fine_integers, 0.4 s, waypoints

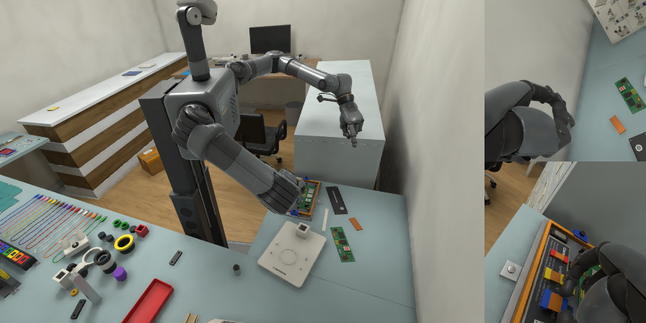R 350 79 31, 1 0 -100, 43 90 0, 5, tips 17 31 108, 25 61 109, 6 44 65, -13 41 57. L 564 149 315, 8 -4 -100, -39 92 -7, 0, tips 35 -77 94, 30 -110 121, 6 -40 64, -13 -37 59. Base. Camera 386 -788 877, -24 78 -58, 97 20 -12
34979,7860,3120,6987,30565,-31,490,1657,3114,10794,2522,6095,10886,560,4413,6517,-1340,4134,5725,56355,14949,31458,-6094,30086,-901,0,3505,-7733,9429,2951,-10986,12071,560,-3996,6449,-1300,-3737,5925,0,0,0

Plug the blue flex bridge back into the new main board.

38067,7149,3789,6383,30771,-19,0,1890,4228,10222,2423,5005,10284,560,4513,6317,-1340,4234,5625,56363,14943,31458,-6095,30086,-899,0,3518,-7714,9406,2949,-11006,12063,560,-3998,6439,-1277,-3740,5964,-1,0,2
